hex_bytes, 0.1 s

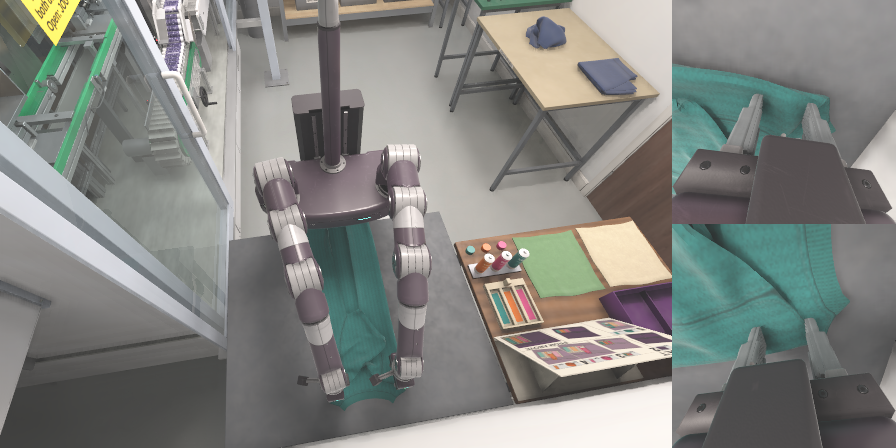R -20 1146 98, 0 100 0, 17 0 -99, 47. L 181 1143 130, 0 100 0, 16 0 -99, 48. Base. Camera 1302, -1 85 52, 100 1 0

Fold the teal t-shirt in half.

80080080D8008008007F280080180C8008008007E7800800800
